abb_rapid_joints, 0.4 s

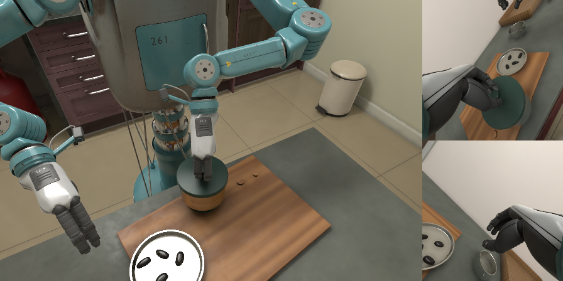R joints 29 76 -39 119 15 -31 63, 533 -335 194, 49 9 -87, 86 15 49, 23, tips 15 28 124, 23 66 125, 6 66 126. L joints 81 7 -95 103 36 -79 81, 442 -79 126, 0 0 -100, -94 35 0, 15, tips 15 -31 125, 23 -60 125, 5 -62 125. Torso joints 313. Base. Camera 818 -258 633, -62 34 -70, 47 88 0
T_ROB_R: MoveAbsJ [29.3,76.2,-39.1,119.4,15.2,-31.3,63.4], vmax, fine, tool0;
T_ROB_R: g_MoveTo 22.7;
T_ROB_R: Set_thumb [14.7,28.1,124.4];
T_ROB_R: Set_index [23.3,65.9,125.1];
T_ROB_R: Set_middle [6.4,65.6,125.5];
T_ROB_L: MoveAbsJ [81.0,7.4,-95.2,102.6,36.4,-78.9,81.0], vmax, fine, tool0;
T_ROB_L: g_MoveTo 14.7;
T_ROB_L: Set_thumb [14.7,-31.2,124.7];
T_ROB_L: Set_index [23.0,-60.0,124.5];
T_ROB_L: Set_middle [5.2,-61.7,124.8];
Set_torso [312.7];
Set_base [0.0,0.0,0.0];

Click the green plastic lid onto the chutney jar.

T_ROB_R: MoveAbsJ [29.2,76.2,-39.0,119.4,15.0,-31.3,63.6], vmax, fine, tool0;
T_ROB_R: g_MoveTo 22.4;
T_ROB_R: Set_thumb [14.9,28.4,124.4];
T_ROB_R: Set_index [23.3,66.0,125.1];
T_ROB_R: Set_middle [6.3,65.4,125.5];
T_ROB_L: MoveAbsJ [82.1,7.3,-95.6,103.1,37.4,-79.1,81.8], vmax, fine, tool0;
T_ROB_L: g_MoveTo 0.5;
T_ROB_L: Set_thumb [17.8,-58.0,114.7];
T_ROB_L: Set_index [22.1,-51.6,121.7];
T_ROB_L: Set_middle [5.2,-48.8,119.9];
Set_base [-0.1,0.1,0.0];
